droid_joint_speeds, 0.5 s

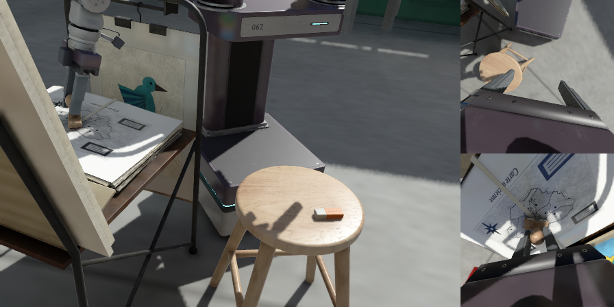R joints 75 49 108 0 7 -1, 174 -613 563, 7 -27 -96, 97 26 0, 30. L joints -24 20 95 0 65 24, 399 38 789, 1 0 -100, 0 100 0, 110. Torso joints 402. Camera 1147 -694 1035, -75 40 -53, 43 90 8

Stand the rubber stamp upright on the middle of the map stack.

[0.00, 0.01, 0.01, 0.07, -0.02, -0.07, 0.51, 0.01, -0.01, 0.01, 0.00, 0.00, -0.01, 0.00, -0.001]
